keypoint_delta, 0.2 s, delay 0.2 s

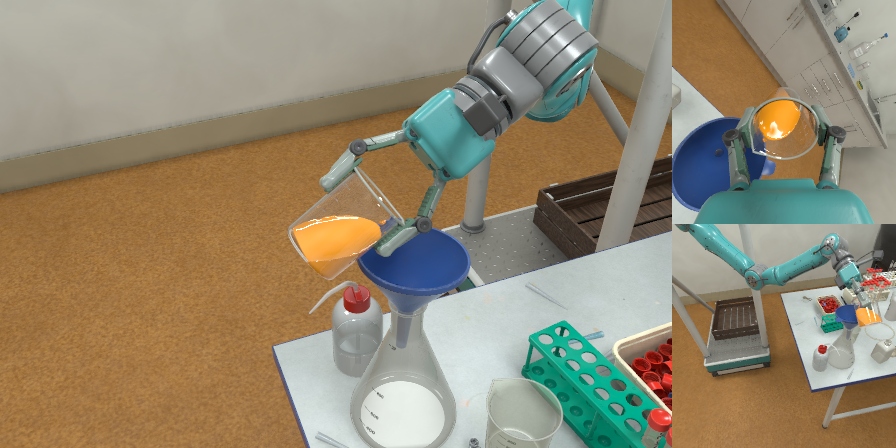R 8 366 475, -77 45 -45, -62 -68 39, 67. Camera 702, -2 62 78, 100 4 0

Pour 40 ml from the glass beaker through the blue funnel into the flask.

R511518504481477497499478496
